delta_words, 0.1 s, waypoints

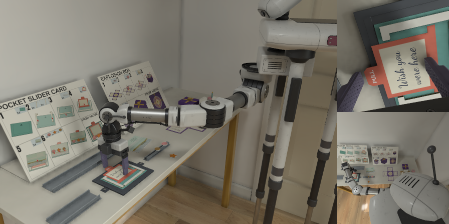R -193 630 976, 4 100 -2, 84 -4 -54, 92. Base. Camera 1451, 1 38 93, 100 -1 0

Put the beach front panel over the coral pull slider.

R right 6 near 8 tipaway 0 B500500500
